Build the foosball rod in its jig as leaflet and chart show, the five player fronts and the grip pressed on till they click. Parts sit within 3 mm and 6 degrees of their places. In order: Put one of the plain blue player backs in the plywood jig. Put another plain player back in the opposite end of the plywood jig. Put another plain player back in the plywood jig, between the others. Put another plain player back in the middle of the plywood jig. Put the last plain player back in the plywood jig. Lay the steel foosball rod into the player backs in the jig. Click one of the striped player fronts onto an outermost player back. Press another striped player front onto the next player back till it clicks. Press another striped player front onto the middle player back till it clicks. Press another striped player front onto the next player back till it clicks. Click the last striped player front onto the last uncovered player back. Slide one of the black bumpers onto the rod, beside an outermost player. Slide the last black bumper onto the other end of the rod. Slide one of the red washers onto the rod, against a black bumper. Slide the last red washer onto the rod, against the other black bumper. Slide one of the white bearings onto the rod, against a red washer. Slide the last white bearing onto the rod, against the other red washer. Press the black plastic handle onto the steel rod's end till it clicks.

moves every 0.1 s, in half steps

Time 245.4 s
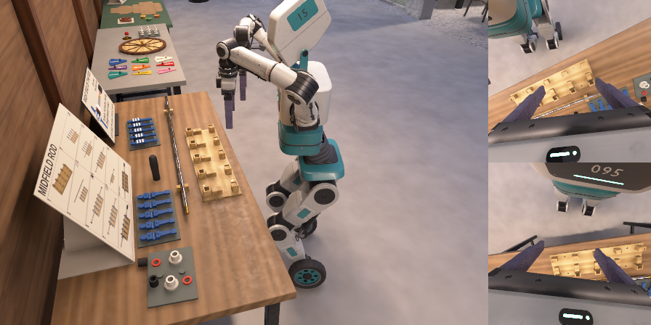C535 R495678646500600500496500400128e506624719 L482667568500600500496500400128e540617523

hold
B500500495
B500500482
L499500502 B500500465
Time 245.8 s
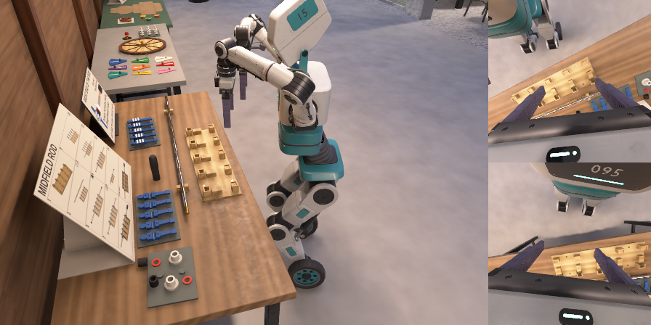C535 R496678648500600500492500400128e508624721 L480667571500600500492500400128e538617524

B500500450
B500500440
R501500502 L499500502 B500500435
B500500436
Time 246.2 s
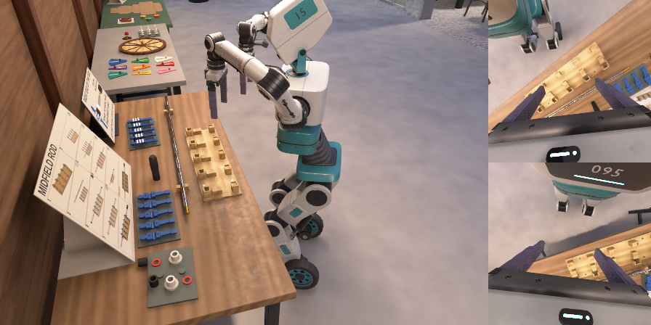C535 R500678663500600500474500403128e524624730 L470667589500600500474500403128e519617531

B500500443
B500500454
B500500468
R498500498 L500500498 B500500485
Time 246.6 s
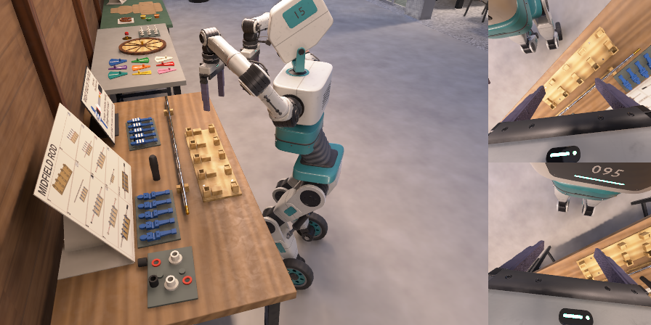C535 R504678671500600500462500408128e539624736 L465667602500600500462500408128e504616540

L500500496
hold
hold
hold
hold
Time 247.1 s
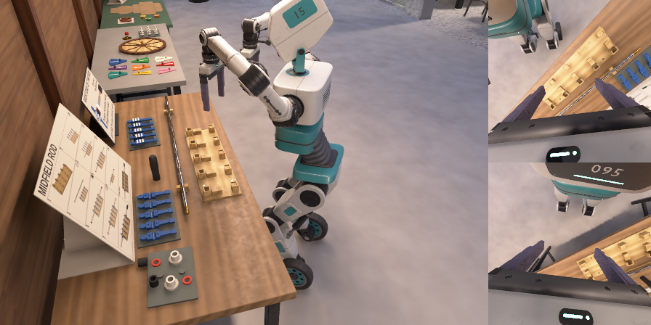C535 R504678671500600500462500407128e539624736 L465667602500600500462500407128e504617540

L500500498
L496498494500496500500
L492496488502490502500
L491496482502484502500
